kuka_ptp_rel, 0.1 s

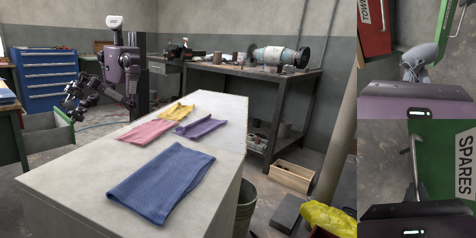R joints -14 16 -35 103 14 -34 -71, 465 -45 517, 73 25 -64, 65 1 76, 12. L joints 3 3 -7 126 -23 -94 -59, 509 163 735, 58 0 -81, -81 -1 -58, 16. Torso joints 500. Base. Camera 876 1624 1160, -63 -70 -34, -75 66 4

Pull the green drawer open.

R: PTP_REL {A1 -0.15, A2 0.11, A3 0.00, A4 0.13, A5 0.03, A6 0.04, A7 0.02}
R: GRIP(0.0)
L: GRIP(13.7)
